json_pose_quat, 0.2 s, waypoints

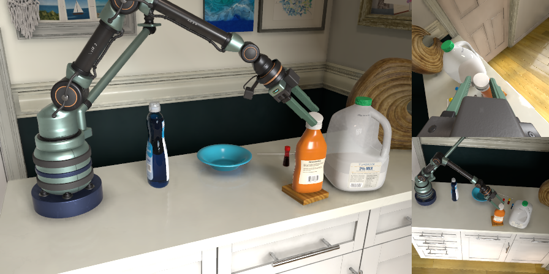R 563 301 231, 64 34 -68, 11 -92 -36, 44. Camera 706 -647 522, -40 85 -36, 91 42 0
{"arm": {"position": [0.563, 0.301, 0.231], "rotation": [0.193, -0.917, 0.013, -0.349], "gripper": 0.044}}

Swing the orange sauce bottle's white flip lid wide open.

{"arm": {"position": [0.562, 0.301, 0.231], "rotation": [0.219, -0.915, 0.092, -0.325], "gripper": 0.033}}
